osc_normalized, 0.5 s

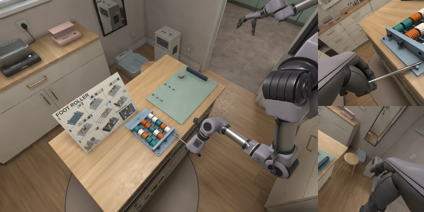R 487 -386 1201, 0 0 -100, 100 0 0, 96, tips 15 -12 123, 26 105 124, 5 106 125, -16 106 122, -40 102 103. L 199 364 883, 14 -12 -98, 14 -98 14, 0, tips 15 -39 124, 21 -54 125, 5 -53 124, -12 -42 59, -27 -39 53. Base. Camera 11 747 1837, 45 -37 -81, -63 -78 0

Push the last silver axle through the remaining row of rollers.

[0.000, 0.000, 0.000, 0.000, 0.000, 0.000, -1.00, 0.000, 0.000, 0.000, 0.000, 0.000, 0.000, 0.000, 0.000, 0.000, 0.000, 0.000, 0.000, 0.000, 0.000, 0.000, 0.002, -0.002, -0.002, 0.003, -0.006, -0.002, 1.00, -0.002, 0.011, 0.003, 0.000, -0.012, 0.004, 0.000, 0.000, 0.000, 0.001, -0.003, 0.002, 0.000, 0.002, 0.007, 0.000, 0.000, 0.000]
